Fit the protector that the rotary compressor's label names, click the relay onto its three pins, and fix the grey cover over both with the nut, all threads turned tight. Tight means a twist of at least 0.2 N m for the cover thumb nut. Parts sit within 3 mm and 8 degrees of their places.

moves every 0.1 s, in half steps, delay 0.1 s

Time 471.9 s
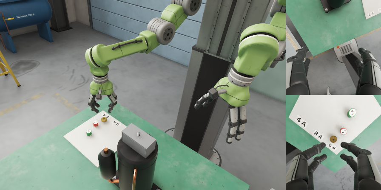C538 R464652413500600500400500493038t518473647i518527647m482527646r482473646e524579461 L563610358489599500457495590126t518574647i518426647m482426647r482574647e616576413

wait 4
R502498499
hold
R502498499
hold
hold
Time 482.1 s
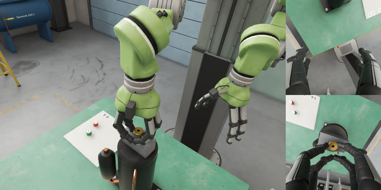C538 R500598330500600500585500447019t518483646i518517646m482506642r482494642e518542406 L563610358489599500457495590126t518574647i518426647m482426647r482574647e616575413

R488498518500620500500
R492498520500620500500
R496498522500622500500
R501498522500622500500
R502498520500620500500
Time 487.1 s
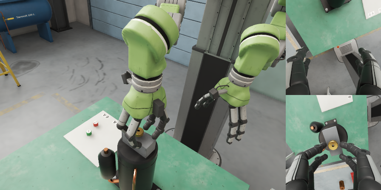C538 R505598331500600500567500574032t518476647i518524647m482524646r482476646e521557404 L563610358489599500457495590126t518574647i518426647m482426647r482574647e616575413

R508498519500382500500e504510509
R505498521500382500500e503498515 Le500500500
R501498522500384500500e500502514
R498500518500400500500e499512508
R498498514500422500500e499512506
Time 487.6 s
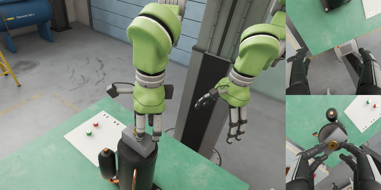C538 R506598335500600500474500597032t518476647i518524647m482524646r482476646e521560407 L563610358489599500457495590126t518574647i518426647m482426647r482574647e616575413

R497498510500454500500
hold
hold
hold
R501498502500504500500t500503500i500497500m500498500r500503500
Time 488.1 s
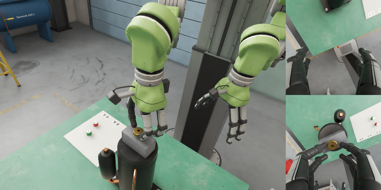C538 R506598336500600500455500589032t518476647i518524647m482524646r482476646e521560408 L563610358489599500457495590126t518574647i518426647m482426647r482574647e616575413

R501498502500510500500t500509500i500492500m500492500r500508500
R502498499500522500500t500504500i500497500m500497500r500503500
R502498496500540500500t500504498i500494498m500494498r500506498
R501498492498572501500t500507496i500491496m500491496r500509496
R501498487498602501500t500506497m500492497r500508497
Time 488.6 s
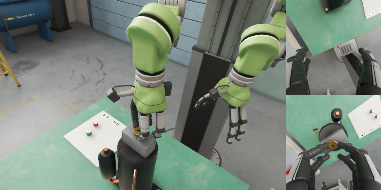C538 R507598335500600500484500599022t518481646i518518646m482516645r482484645e521558407 L563610358489599500457495590126t518574647i518426647m482426647r482574647e616575413

R498498484500618500500r500506498
R494496485500622500500t500507498i500491497m500496499r500504499
R491496487498622501500t500508498i500489497m500496499r500504499
R487496489498622501500i500488496m500496499
R485496493497622500500t501510497i500486496m500495499r500505499
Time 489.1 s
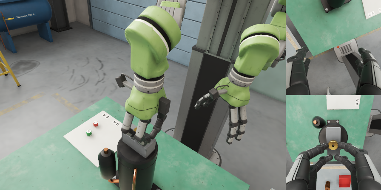C538 R505598330500600500578500562020t518482646i518518646m482509642r482492643e521551404 L563610358489599500457495590126t518574647i518426647m482426647r482574647e616575413

R482496496497622500500t501511497i500485495e491482494
R481498501500622500500e489486495
R481498504500622500500
R481498508500622500500
R484498512500622500500
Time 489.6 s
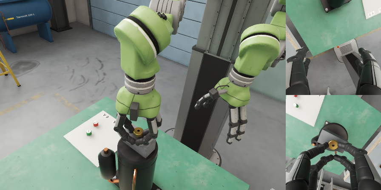C538 R500598330500600500592500461020t519482647i518518646m482507642r482493643e519546404 L563610358489599500457495590126t518574647i518426647m482426647r482574647e616575413

R487498517500622500500
R488498518500622500500
R492498520497622500500e496500515
R496498522497622500500e499512516
R501496522500622500500e501512514
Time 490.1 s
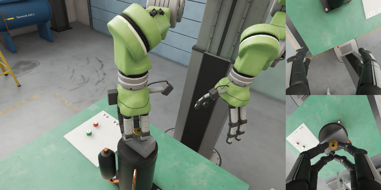C538 R498598334499600499498499400020t519483647i518518646m482507642r482493643e518545408 L563610358489599500457495590126t518574647i518426647m482426647r482574647e616575413

R505498521502622499500e502506513
R508498519500622500500e505500514
R510498517499624498500e506504515
R515498514499624498500
R517498513500622500500e509504509
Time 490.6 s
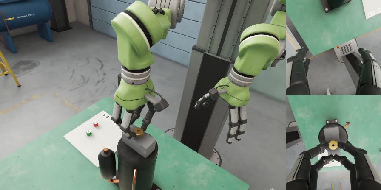C538 R500598338500600500416500446020t519482647i518518646m482507642r482493643e519545412 L563610358489599500457495590126t518574647i518426647m482426647r482574647e616575413

R517498507500622500500e508504504
R520498503500622500500e508502501
R519496499500624500500e507498500
R518498497500620500500e506496495
R514498495499602498500
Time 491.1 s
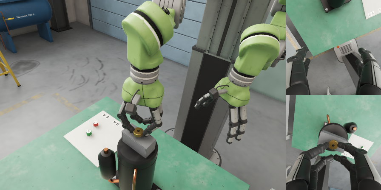C538 R504598338500600500412499548020t519482647i518518646m482507642r482493643e521546412 L563610358489599500457495590126t518574647i518426647m482426647r482574647e616575413

R509498496498578501500
R504498499498546501500
Re500478497
R500498503
Ri501485495m500497499
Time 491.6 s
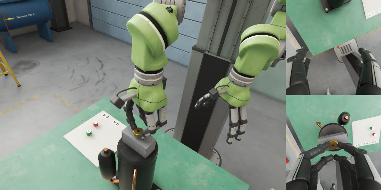C538 R506598337499600500436500577020t519482647i518518646m482507642r482493643e522542412 L563610358489599500457495590126t518574647i518426647m482426647r482574647e616575413

Rt500508497i501489496m500498499
R500496503500496500500t500503499i500496499m500499500r500501500
R498496504500490500500t500499500i500501500m500501500r500499500
R496498505500468500500t500499500i500501500m500502500e497514500
R493498507500442500500t500498500i500502500m500502500r500498500
R488500511500412500500t500498500i500502500m500503500r500497500
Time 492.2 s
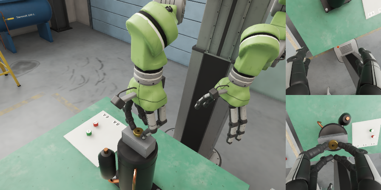C538 R505598337500600500420500561024t519480647i518520647m482508643r482492643e522544412 L563610358489599500457495590126t518574647i518426647m482426647r482574647e616576413

R484498509500392500500t500495500i500505500m500508501r500491501
R483500507500382500500i500505500m500511503r500488503
R482498503500380500500i500503500m500511503r500489503
R483498500500380500500m500508503r500492503
R484498494501380502500m500505501r500495501
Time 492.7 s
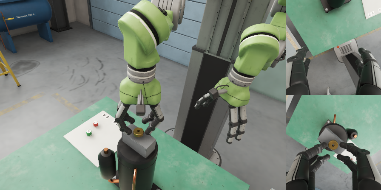C538 R501598338500600500403500475033t519475647i518525647m482520645r482480646e520548412 L563610358489599500457495590126t518574647i518426647m482426647r482574647e616575413

R486498491500380500500
R487500489500380500500m500502500r500498500
R492500489500380500500
R495498486498380501500
R500498486498380501500
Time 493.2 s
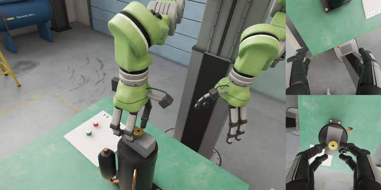C538 R498598335500600500475500403033t519475647i518525647m482524646r482476646e518551408 L563610358489599500457495590126t518574647i518426647m482426647r482574647e616575413

R504498485500382500500
R507498485501380502500
R509498486500380500500
R513498491500380500500
R515498494500380500500
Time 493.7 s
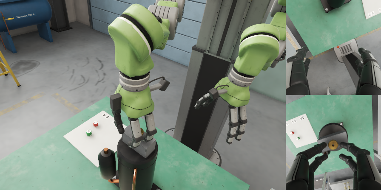C538 R499598330500600500572500431033t519475647i518525647m482524646r482476646e518552403 L563610358489599500457495590126t518574647i518426647m482426647r482574647e616575413

R518498497498380501500
R519498499500380500500
R518498504500380500500
R517498507500380500500
R515500511500382500500
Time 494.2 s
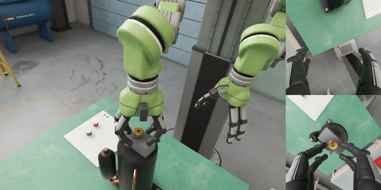C538 R504598330500600500592500539033t519475647i518525647m482524646r482476646e520556403 L563610358489599500457495590126t518574647i518426647m482426647r482574647e616575413

R513500515500380500500
R511498519500380500500e504514509
R510498520500380500500
R505498521500382500500
R501500519500384500500
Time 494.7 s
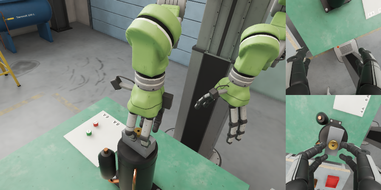C538 R507598333500600500511500599033t519475647i518525647m482524646r482476646e521561405 L563610358489599500457495590126t518574647i518426647m482426647r482574647e616575413

R497500517500400500500
R496500515500422500500
R497498510500456500500
R499498506
R500496503500498500500
